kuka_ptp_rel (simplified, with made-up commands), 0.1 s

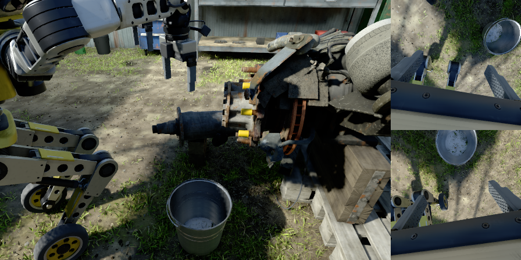R joints -12 115 18 97 115 -92 14, 379 -438 827, 0 0 -100, 0 -100 0, 110. L joints 115 -4 -95 59 -65 97 -116, 460 -68 844, 0 0 -100, 0 -100 0, 110. Torso joints 136. Camera 5 -991 1096, 51 65 -56, 78 -62 0

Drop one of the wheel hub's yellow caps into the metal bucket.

R: PTP_REL {A1 -0.03, A2 -0.01, A3 0.22, A4 -0.07, A5 0.00, A6 -0.19, A7 0.03}
L: PTP_REL {A1 -0.02, A2 -0.02, A3 0.23, A4 -0.11, A5 -0.14, A6 0.20, A7 -0.01}
SET_torso({t1 -8.3})
